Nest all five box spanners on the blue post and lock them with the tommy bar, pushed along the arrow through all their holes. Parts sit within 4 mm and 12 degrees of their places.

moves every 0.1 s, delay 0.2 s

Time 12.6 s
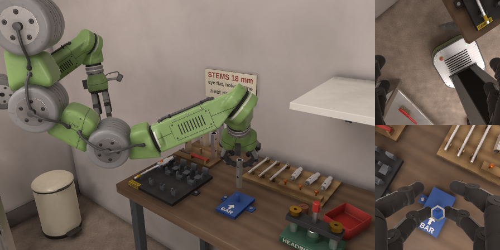C522 R537617464511584553598500479031t518476647i518523647m482514645r482486645e456581423 L425601526509599495523493403126t518574647i518426647m482426647r482574647e358567492

R498511501
R499507500
R499506499
R499505499
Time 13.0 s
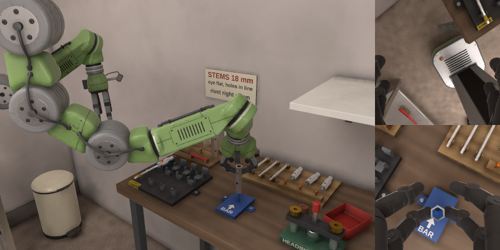C522 R537622465511584553598500480031t518476647i518523647m482514645r482486645e455583423 L425601526509599495523493403126t518574647i518426647m482426647r482574647e358567492

hold
R498500500
hold
hold
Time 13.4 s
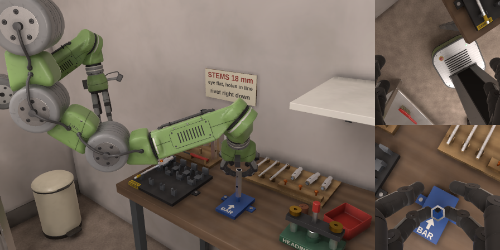C522 R537625465511584553598500480031t518476647i518523647m482514645r482486645e454583423 L425601526509599495523493403126t518574647i518426647m482426647r482574647e358567492

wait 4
R498499501
hold
hold
hold
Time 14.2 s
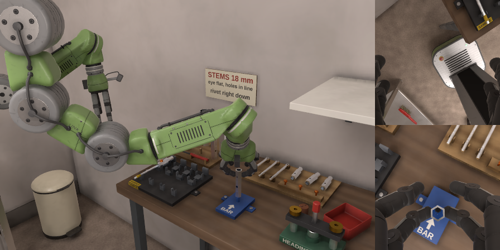C522 R537625465511584553598500480031t518476647i518523647m482514645r482486645e454584423 L425601526509599495523493403126t518574647i518426647m482426647r482574647e358567492

R499505499
R499511498
R499512498
R500508499
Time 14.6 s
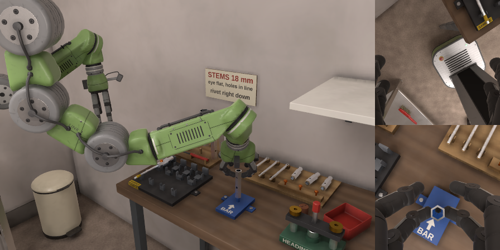C522 R537626465511584553598500480031t518476647i518523647m482514645r482486645e454584423 L425601526509599495523493403126t518574647i518426647m482426647r482574647e358567492

hold
R499500500
R498499500500500500500
hold
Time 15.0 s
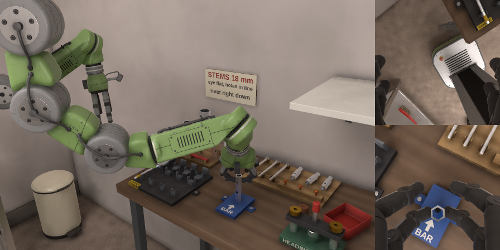C522 R537629464511584553598500480031t518476647i518523647m482514645r482486645e454585423 L425601526509599495523493403126t518574647i518426647m482426647r482574647e358567492

Rt500496500i500505500m500507500r500493500
Rm500506498r500494498
Rm500506498r500494498
Rm500509500r500491500
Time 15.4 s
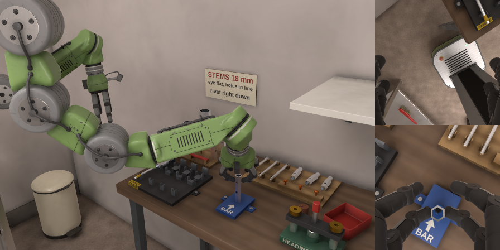C522 R537629464511584553598500480035t518474647i518525647m482516645r482484645e454585423 L425601526509599495523493403126t518574647i518426647m482426647r482574647e358567492

Rm500510502r500490502
Rm500507503r500493503
hold
hold
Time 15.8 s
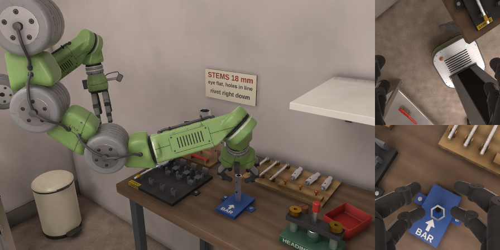C522 R537629464511584553598500480039t518472647i518528647m482526645r482474645e454585423 L425601526509599495523493403126t518574647i518426647m482426647r482574647e358567492

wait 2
R499489500
R499479501
R498475507
R496477516500499500500
